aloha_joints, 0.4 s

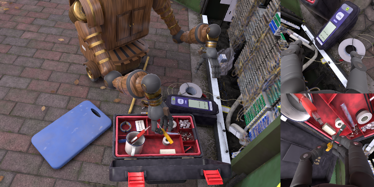R joints 41 -1 93 0 -107 -103, 705 -231 306, 46 1 -89, -20 97 -9, 9, tips 0 -8 145, 23 21 146, 0 19 150, -23 21 147. L joints 19 27 118 50 -99 15, 565 245 279, 44 -39 -81, -87 4 -49, 126, tips 0 76 145, 23 -74 147, 0 -74 147, -23 -74 147. Torso joints 34. Camera 965 -632 1097, -47 44 -77, 62 78 8
[0.325, 0.464, 2.064, 0.876, -1.735, 0.262, 1.00, 0.000, 0.076, 0.145, 0.023, -0.074, 0.147, 0.000, -0.074, 0.147, -0.023, -0.074, 0.147, 0.720, -0.009, 1.621, 0.003, -1.860, -1.792, 0.07, 0.000, -0.008, 0.145, 0.023, 0.021, 0.146, 0.000, 0.019, 0.150, -0.023, 0.021, 0.147, 0.034]

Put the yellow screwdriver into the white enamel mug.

[0.330, 0.458, 2.060, 0.872, -1.739, 0.257, 1.00, 0.000, 0.076, 0.145, 0.023, -0.074, 0.147, 0.000, -0.074, 0.147, -0.023, -0.074, 0.147, 0.653, 0.143, 1.773, 0.313, -1.858, -1.246, 0.00, 0.000, 0.003, 0.140, 0.023, 0.021, 0.146, 0.000, 0.003, 0.145, -0.023, 0.021, 0.147, 0.034]
